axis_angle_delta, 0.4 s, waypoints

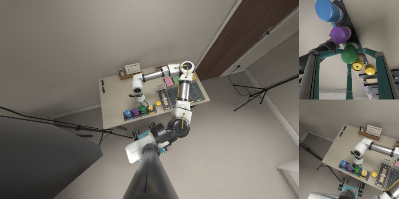R 317 -81 111, -25 4 -97, 39 -91 -14, 46, tips 0 -29 198, 25 15 199, -26 16 199. Camera 50 -32 1015, 33 -15 -93, -42 -91 0

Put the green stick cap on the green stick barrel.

position: -0.7 0.1 -0.7; rotation: -0.19 -0.98 0.00 14.3; gripper: 3.1; thumb: 0.0 3.4 -1.1; index: -4.7 -2.8 -2.3; middle: 4.5 -3.0 -2.3
